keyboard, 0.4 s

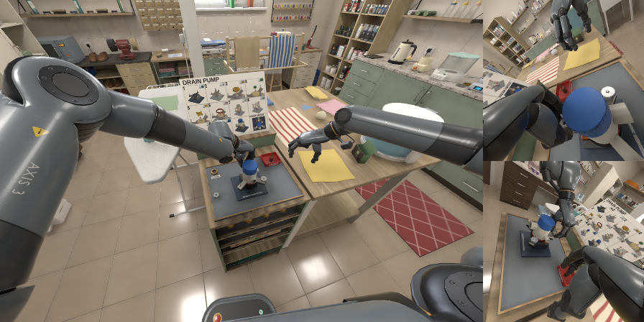R 248 454 470, -1 100 1, -89 -1 45, 70, tips 16 3 124, 27 90 125, 6 90 125, -13 40 67. L 18 509 488, 0 100 0, -75 0 -66, 16, tips 17 -30 123, 25 -63 125, 6 -61 124, -13 -42 57. Base. Head -6 46. Camera 619, 0 71 70, 100 0 0

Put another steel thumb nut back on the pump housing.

R> x1 L> f4 x15
